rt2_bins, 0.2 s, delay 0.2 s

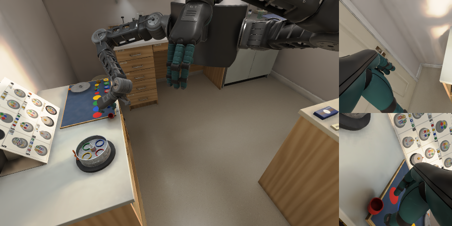R 372 -423 926, -33 -38 -86, 77 -64 -1, 27, tips 15 17 124, 15 74 125, 6 44 74, -10 40 67. L 519 81 1338, 0 0 -100, -100 0 0, 96, tips 15 12 123, 21 -106 124, 4 -106 125, -13 -107 122. Base. Camera 872 220 1537, -66 -34 -67, -42 91 -4

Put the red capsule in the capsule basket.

0 128 127 128 128 128 128 187 128 128 128 128 128 128 128 128 128 128 128 128 128 128 128 128 128 128 0 128 128 128 128 128 128 128 128 128 128 128 128 128 128 128
